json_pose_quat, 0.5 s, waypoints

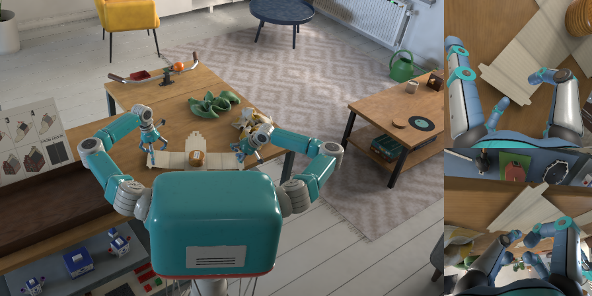R 541 -150 43, 33 45 -83, 5 87 49, 6, tips 0 0 124, 20 0 91, 0 19 91, -20 0 91. L 554 221 55, 0 -24 -97, -3 -97 24, 45, tips 0 29 111, 95 0 110, 0 -29 111, -95 0 110. Base. Camera -973 120 1348, 76 -10 -64, -8 -100 6
{"right": {"position": [0.541, -0.150, 0.043], "rotation": [0.157, 0.066, 0.954, 0.245], "gripper": 0.006, "thumb": [0.000, 0.000, 0.124], "index": [0.020, 0.000, 0.091], "middle": [0.000, 0.019, 0.091], "ring": [-0.020, 0.000, 0.091]}, "left": {"position": [0.554, 0.221, 0.055], "rotation": [0.120, 0.993, -0.018, 0.000], "gripper": 0.045, "thumb": [0.000, 0.029, 0.111], "index": [0.095, 0.000, 0.110], "middle": [0.000, -0.029, 0.111], "ring": [-0.095, 0.000, 0.110]}, "base": [0.000, 0.000, 0.000]}

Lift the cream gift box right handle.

{"right": {"position": [0.540, -0.195, 0.024], "rotation": [0.157, 0.066, 0.955, 0.245]}, "left": {"position": [0.554, 0.247, 0.034], "rotation": [0.105, 0.994, -0.017, -0.002], "index": [0.097, 0.000, 0.109], "middle": [0.000, -0.029, 0.112], "ring": [-0.097, 0.000, 0.108]}}
